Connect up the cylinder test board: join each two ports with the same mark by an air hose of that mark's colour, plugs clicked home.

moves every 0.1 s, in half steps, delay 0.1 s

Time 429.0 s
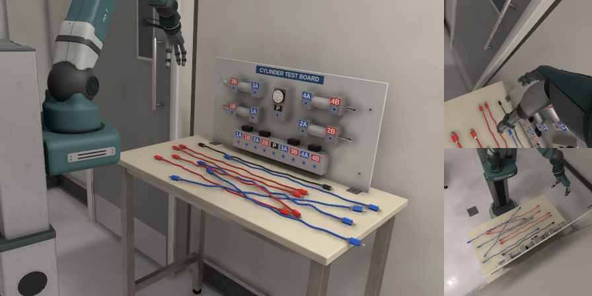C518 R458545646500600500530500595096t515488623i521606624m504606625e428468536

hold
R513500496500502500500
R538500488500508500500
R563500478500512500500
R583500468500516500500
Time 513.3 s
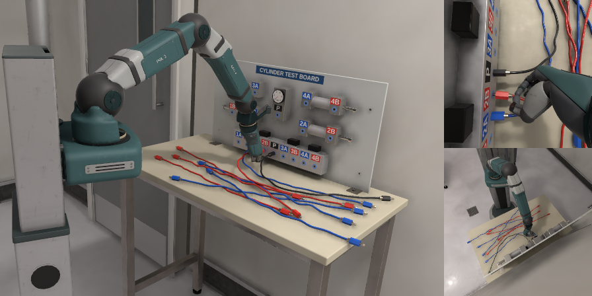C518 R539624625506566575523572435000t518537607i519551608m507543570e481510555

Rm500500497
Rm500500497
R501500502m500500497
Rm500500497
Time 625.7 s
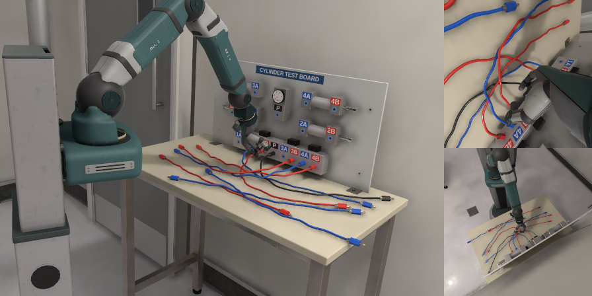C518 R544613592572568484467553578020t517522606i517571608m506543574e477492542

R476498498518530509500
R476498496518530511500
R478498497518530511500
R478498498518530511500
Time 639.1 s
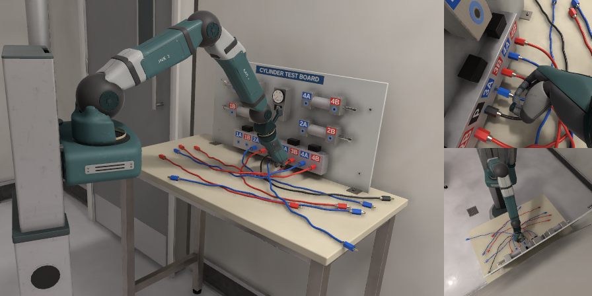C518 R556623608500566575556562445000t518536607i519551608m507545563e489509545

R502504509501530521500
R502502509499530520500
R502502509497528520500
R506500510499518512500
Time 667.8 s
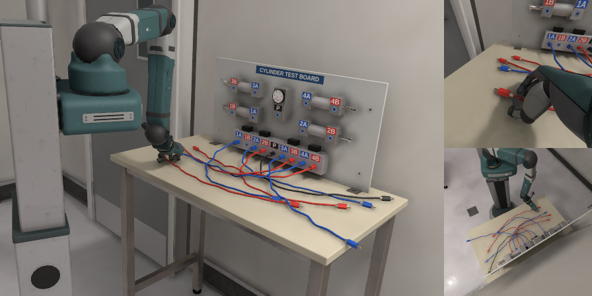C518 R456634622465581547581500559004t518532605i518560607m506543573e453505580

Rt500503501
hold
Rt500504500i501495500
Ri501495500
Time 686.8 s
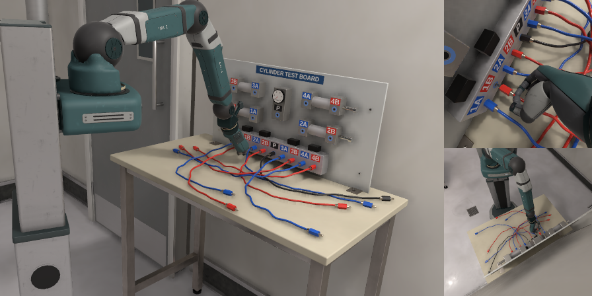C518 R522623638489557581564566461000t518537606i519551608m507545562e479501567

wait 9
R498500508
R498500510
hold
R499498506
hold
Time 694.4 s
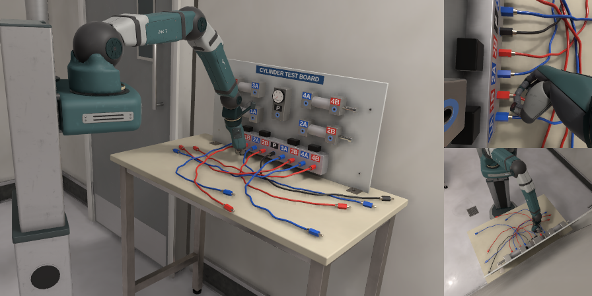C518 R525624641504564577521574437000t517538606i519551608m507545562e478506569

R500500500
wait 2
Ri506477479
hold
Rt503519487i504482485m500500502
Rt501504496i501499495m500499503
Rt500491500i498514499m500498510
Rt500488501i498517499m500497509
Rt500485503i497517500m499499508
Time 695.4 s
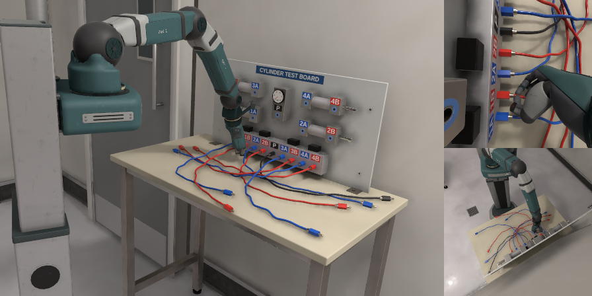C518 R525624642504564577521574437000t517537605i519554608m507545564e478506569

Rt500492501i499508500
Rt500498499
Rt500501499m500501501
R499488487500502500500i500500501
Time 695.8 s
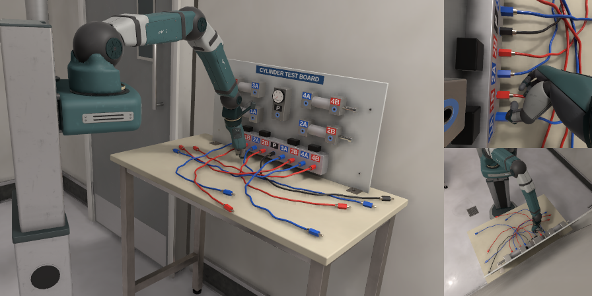C518 R525624642504564576521574436018t517524607i517570607m506543574e478506569

R495474470i500499501
R480460449
R464452437498496500500
R465456433497484495500i500499500
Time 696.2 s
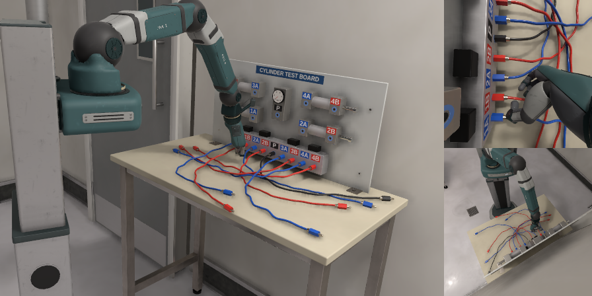C518 R523619636505564576521574436017t517525606i517570608m506544574e478498567

R477468434499472489500
R491480440497466487500
R499486448496464484500
R502488451496464484500
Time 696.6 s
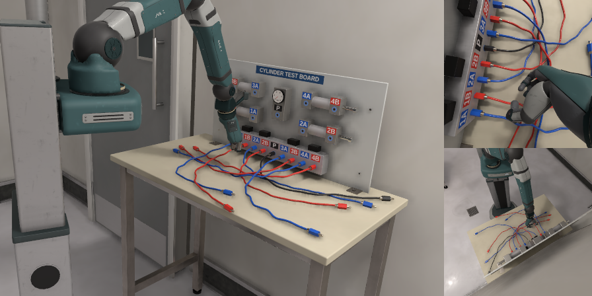C518 R518612624498565576533572439016t517525606i517569608m506544574e477484561

R504488453496466484500
R504488452496466484500
R504488453494466482500
R504490453494466482500
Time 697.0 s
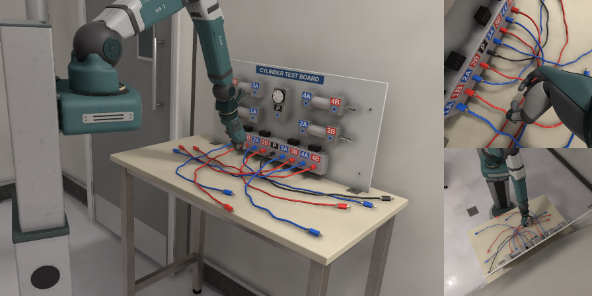C518 R518609612485569571558564450016t517525606i517569608m506544574e479478556

R506490454494466484500
R504490453492468483500
R504488453492468482500
R504488453492468482500
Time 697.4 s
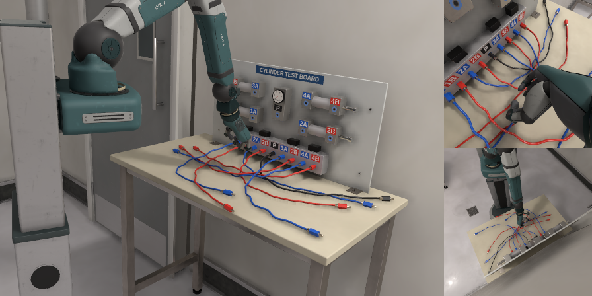C518 R518607602478574563576554464016t517525606i517569608m506544574e480474551

R503488455490468481500
R501488455490468483500
R501488455488468482500
R503488455488468481500
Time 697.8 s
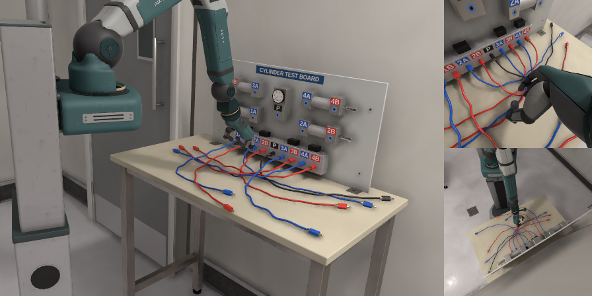C518 R519605592475581552589540481016t517525606i517569608m506544574e481470546

R501490455488468481500
R501492455488470481500
R501494457486470482500
R501498457486470482500
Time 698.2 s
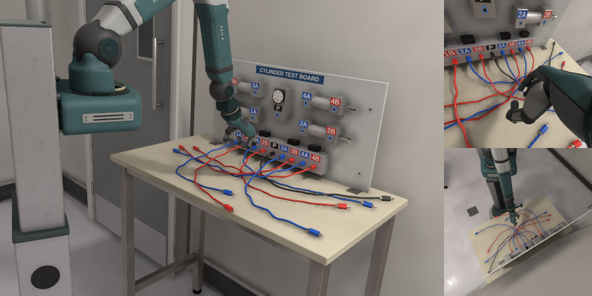C518 R519603582476589540596526499016t517525606i517569608m506544574e482467541

R501500457487470480500
R501504455485470480500
R501506457484470481500
R501508457484472481500
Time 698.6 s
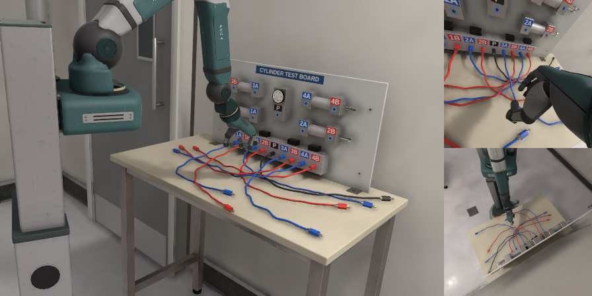C518 R520603572482595525597513519016t517525606i517569608m506544574e484465537

R499510456482472481500
R499510454482472481500
R499510456482472481500
R499508456482472481500
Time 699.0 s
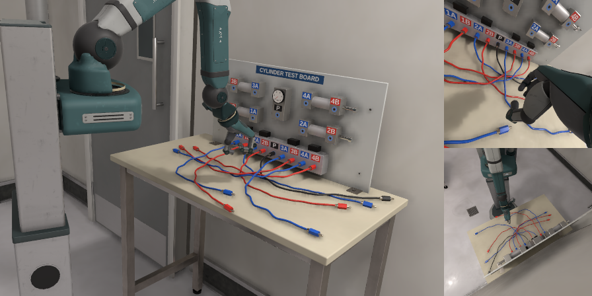C518 R520605563492599511592503538016t517525606i517569608m506544574e486466535

R499508456480472481500
R499510456480474481500
R501510457480474482500
R499510454478474482500
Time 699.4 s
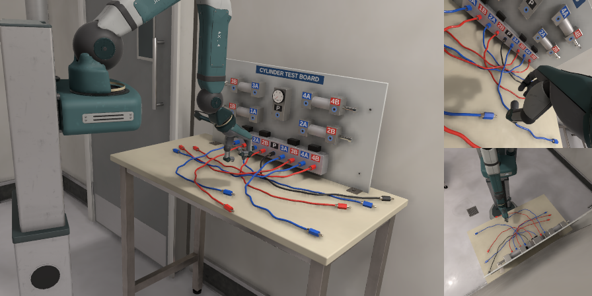C518 R520607553506600497583497556016t517525606i517569608m506544574e489467532

R499510454478474482500
R499510454478476480500
R499512456478476482500
R499512456476476481500
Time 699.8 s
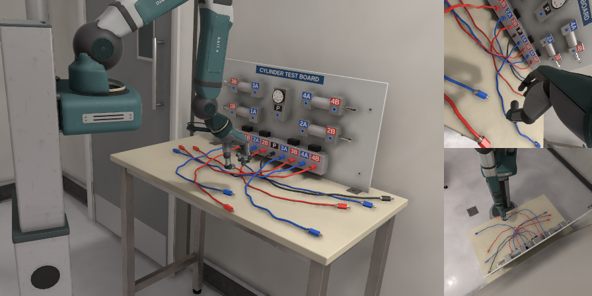C518 R520609544521596483571497570016t517525606i517569608m506544574e492470530

R499512456476476481500
R499518454476478481500
R499526456475480483500
R498538467481484487500
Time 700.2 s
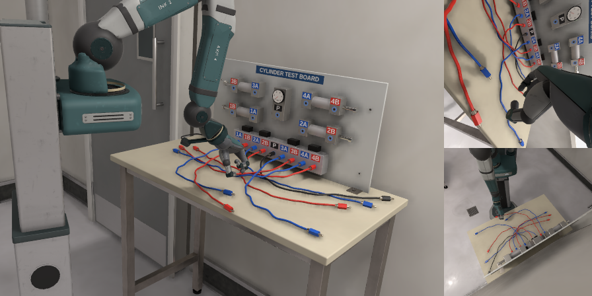C518 R521612534538588472558501582016t517525606i517569608m506544574e497476527

R499546479487490493500
R501534490495496497500
R501514494
R500502498
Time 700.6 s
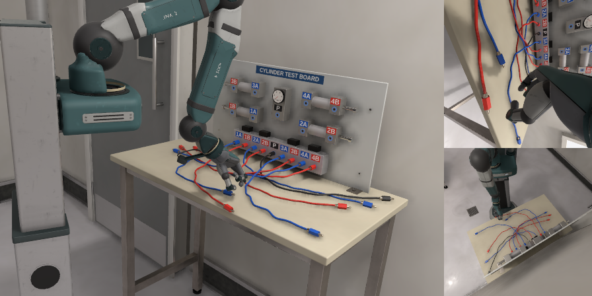C518 R521620529546583467551506586016t517525606i517569608m506544574e503486527

R500500500500500500500
R498500500
R490500491501504502500
R478500482504510507500
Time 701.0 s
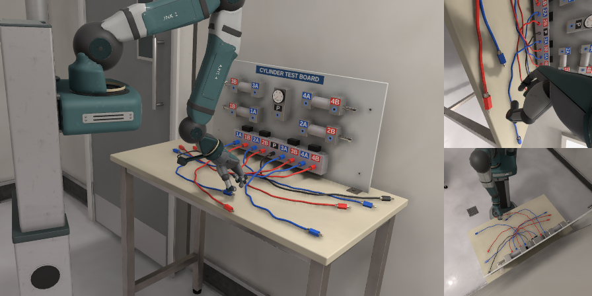C518 R521620529546583467551506586016t517525606i517569608m506544574e504486527

R471500478506514510500
R471500478506514510500
R481500485505510505500
R492500492
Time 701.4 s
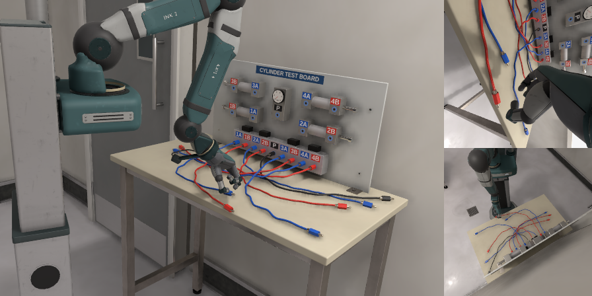C518 R515620525538586467557506582016t517525606i517569608m506544574e504486525

hold
hold
R500516500
R500532500
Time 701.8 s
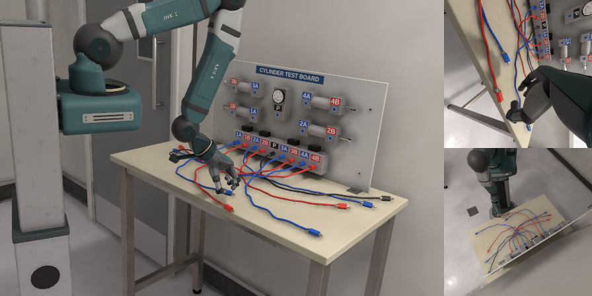C518 R514620524537587467559506580016t517525606i517569608m506544574e504486524

R500542500
R500542500
R498538500498498500500
R500534500
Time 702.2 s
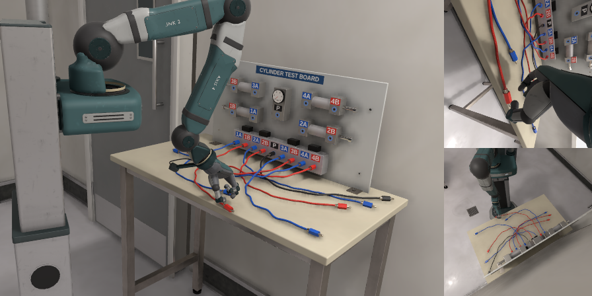C518 R514628524537587467559506580016t517525606i517569608m506544574e507495525

R500526500
R500518500
hold
hold
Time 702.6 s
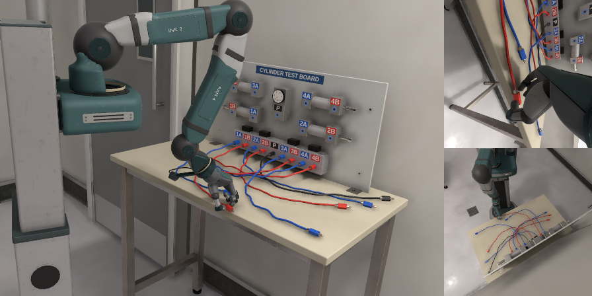C518 R514634524537586466558506581016t517525606i517569608m506544574e509501526

R498502501
hold
R500502500t501505500i501495500
hold
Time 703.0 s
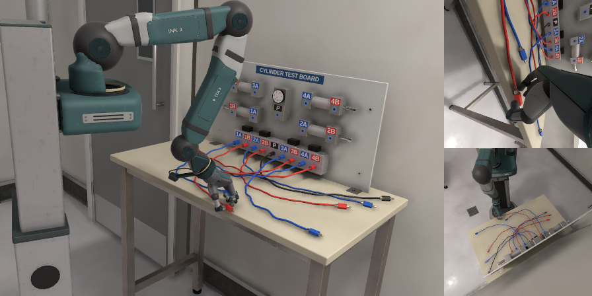C518 R514634524537586467558506581016t517525606i517568608m506544574e509501526

Rt500504500
Rt500502500i500495500
Ri500495500
Rt500502500
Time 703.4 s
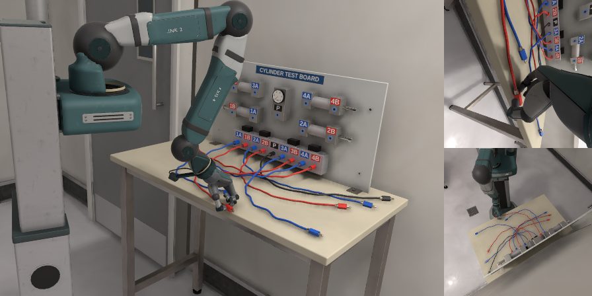C518 R514634524537586466558506581009t518529606i518564607m506544574e509501526

Rt500503500i501495500
Rt500507496i501493496m500500499
Rt502516491i503485491m500500497
Rt503523486i504480486
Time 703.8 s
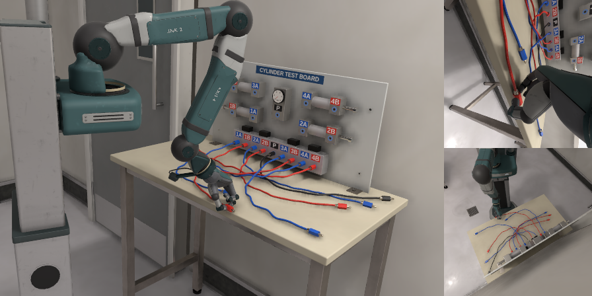C518 R514634524537586466558506581005t517531607i518560607m506544574e509501526

R500496500t503518490i503485492m500500497
R498476501t502516492i501487494m500500497
R496452507500496500500t501511495i501490496m500500497
R487434526495486503500t501509495i502491496m500500497
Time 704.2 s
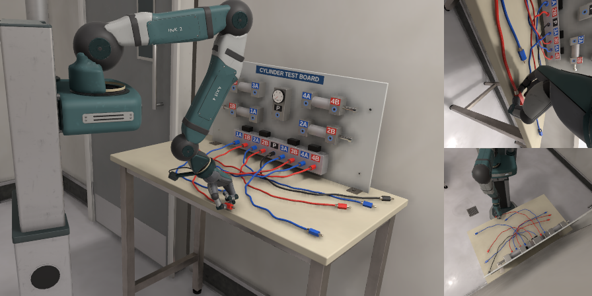C518 R514632524537587466558506581002t518534605i519558606m506544570e509500526

R478430546491476504500m500500497
R472438561489468503500t501511494i502490495m500500497
R471448567489464503500m500500497
R469458566488464505500t501513493i501487494m500500497
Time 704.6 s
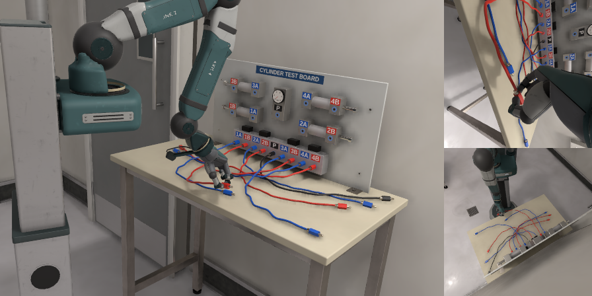C518 R510619532541586468545512589002t518534606i519558607m506544566e500483532

R468464568488464505500t502516491i502485492
R466466568489464503500t502515491i501486492m500501498
R464466567489464503500t502516491
R464468567487464503500t502512493i501489494m500501498
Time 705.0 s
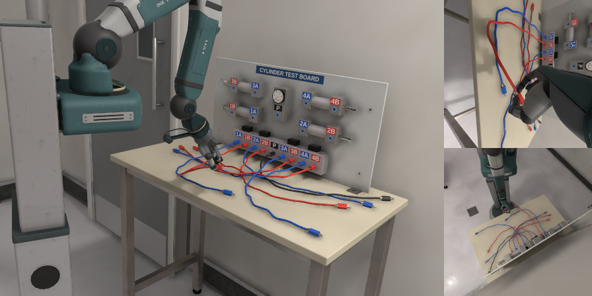C518 R504610546547584472520521596002t518534606i520558607m506544563e487471540

R466468570487464503500t501509495i500491496m500501499
R469470573487464503500t502512493i500489494
R471472575487464503500t502514491i500487492
R475476580487464501500t503517490i503485491m500500501
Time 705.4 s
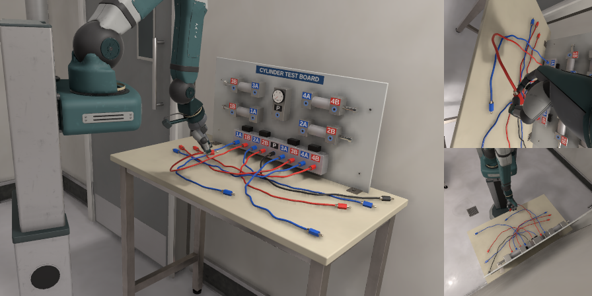C518 R497604560552582477494531595003t518534606i519558607m506545562e474462544

R480478586487464501500t502515491i503487492
R486480595485466500500t502514492i502487493
R492484603485466502500t501511494i502490495m500500499
R501488608485468500500t501513492i502488493
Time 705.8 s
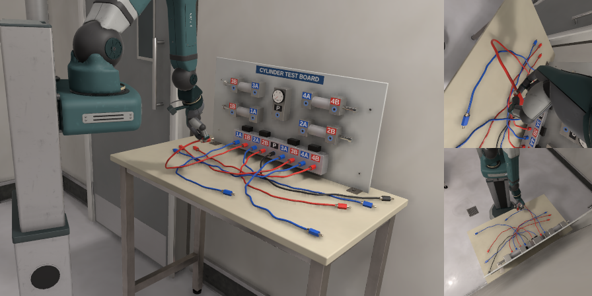C518 R494599578557580483470540587003t519534606i518558607m506545563e464458547

R507492611485470500500t501516491i502486492
R511492612485470500500t502518489i504484490m500500501
R511492610485470500500t502520487i504482488
R511494610485472500500t503522485i505480486
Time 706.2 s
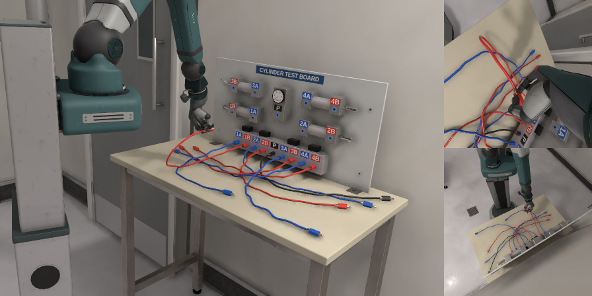C518 R496597601560579487451549572003t519534606i518558607m506545562e461462554

R513494611485472500500
R513494611485474500500
R515492611487476501500
R520492608489478501500
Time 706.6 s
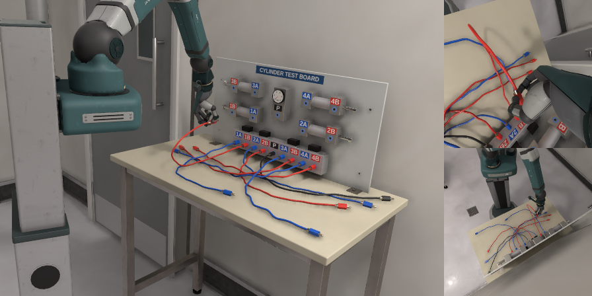C518 R498595621562578490439555557002t519534606i518558607m506545563e460472563

R527494606490480499500
R533496599492484500500
R537496588494490500500
R539496568
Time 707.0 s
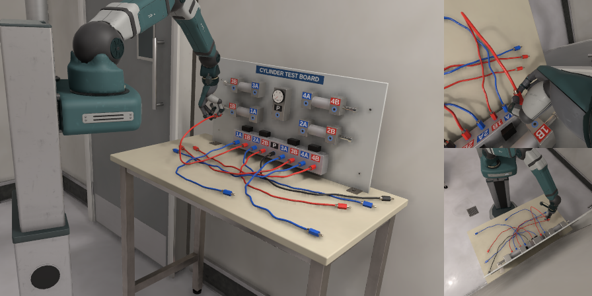C518 R504594646562578493431560540002t520535606i518558607m506545563e462490572

R536496546
R523496524
hold
Rt500520487i504481487
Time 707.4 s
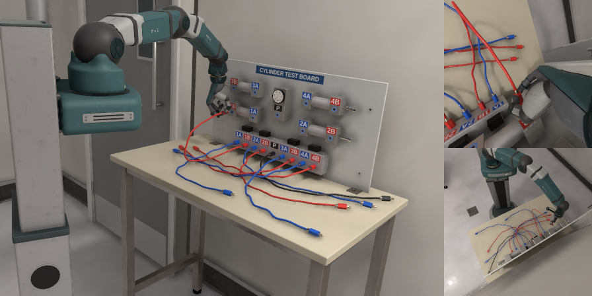C518 R510594657562578492430560538002t520535606i518558607m506545563e465506576

Rt500516490i504484490m500500499
Rt499512493i502488493m500501498
Rt499508495i502491495m500500498
R500498498
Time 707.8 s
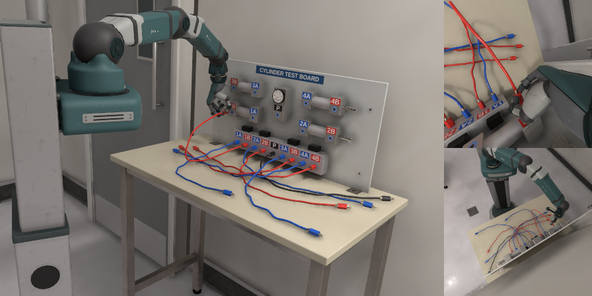C518 R510594657563578493430560539002t519535606i518558607m506546562e465506576

Rm500499501
hold
hold
R507504498502502500500
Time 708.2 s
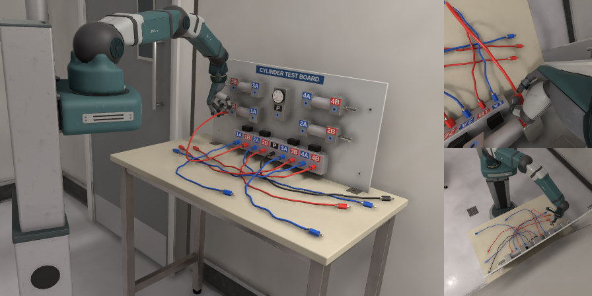C518 R510594657563578493430560539002t518534606i519558607m506545562e465506576

R514506495502504499500
R513508499
R507506504
R502506507
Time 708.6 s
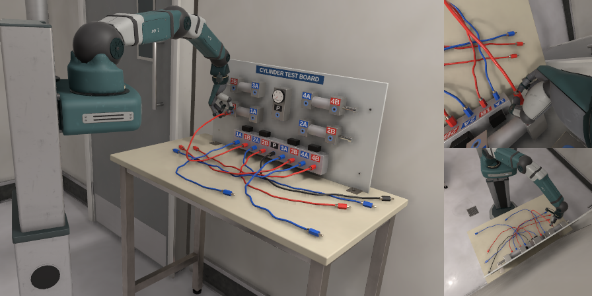C518 R512595656563577493431560541002t518534606i519558607m506545562e466506576

R504506507
R506504508
R507502506
R508498508t501510495i502489495
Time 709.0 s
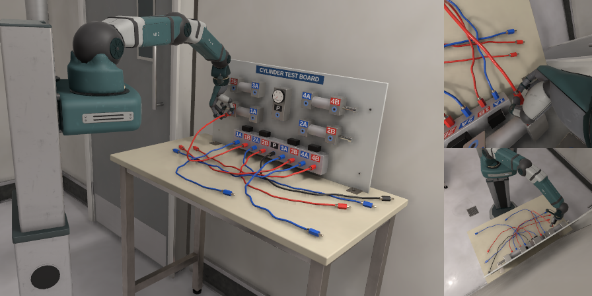C518 R513596657563577493431560540002t518534606i519558607m506545562e466511576

R510496511t501512493i502487493
R512496511t501515492i502485492
Rt500517491i501483490
R511498507t499518490i503481488
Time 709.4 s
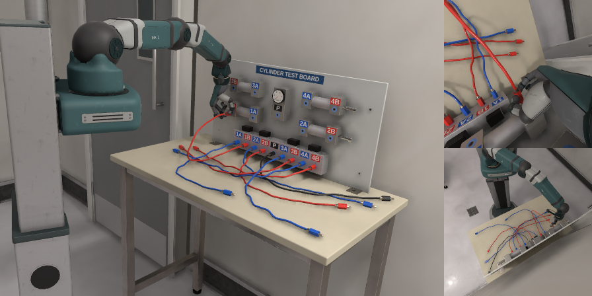C518 R513596658563577493431560540002t521535604i519558607m506545562e466515577

Rt499520488i505479485
R509496506t499520488
hold
hold
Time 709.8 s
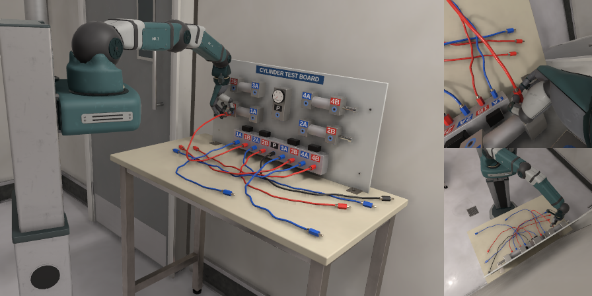C518 R513596659563577493431560540001t521536604i519559607m506545562e466516577

hold
hold
R500496498495502503500
R492494490493504504500
R489494485493504504500
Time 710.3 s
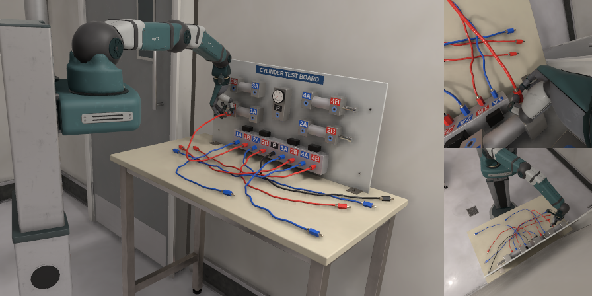C518 R513595658563578492430560539001t521536604i518559607m506545562e466517577

R487490484t500518489i504480486
R490492491t500514492i504483489m500501499
R495496497t499510494i503486492m500501498
Rt499507497i502490495m500501499
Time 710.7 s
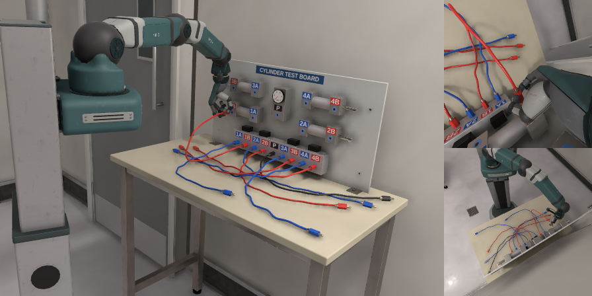C518 R512594656561578489430560539001t520536604i519559607m506545562e466511576

hold
Rm500499501
hold
hold
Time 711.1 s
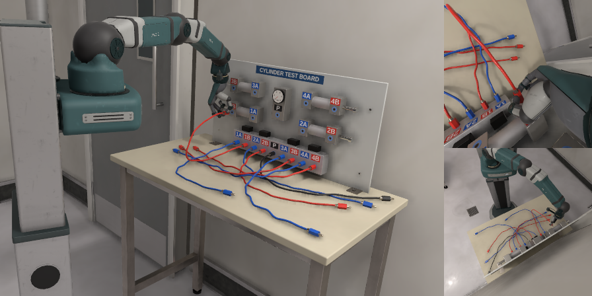C518 R511594656561579488430560538002t519535605i519559608m506546561e466511576

R506500501505502497500
R510498502509502496500
R509498504
R505504505502500499500
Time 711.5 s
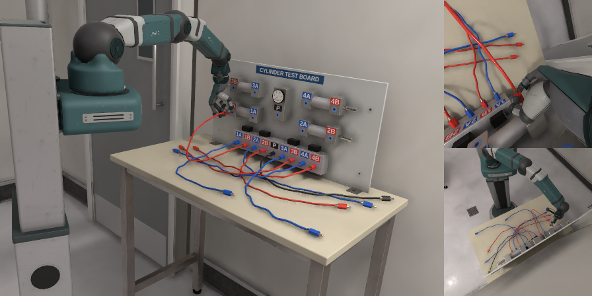C518 R512594656562578490431560541002t519535605i519559608m506545562e466508576

R504508507
R504508507
R505504505t501509495m500500501
R505502505
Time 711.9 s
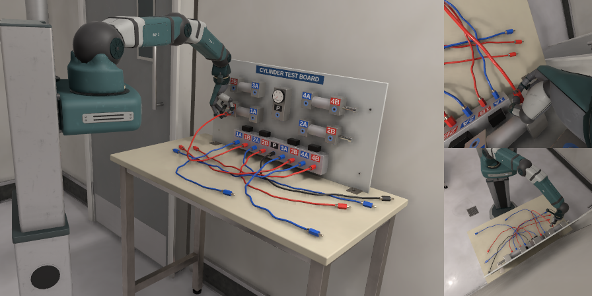C518 R513595657562578491431560542002t519535605i519559608m506545562e466512576

R505500505
R507496506t501510496i501489494
Rt501512494i502487492
Rt501514493i503485491
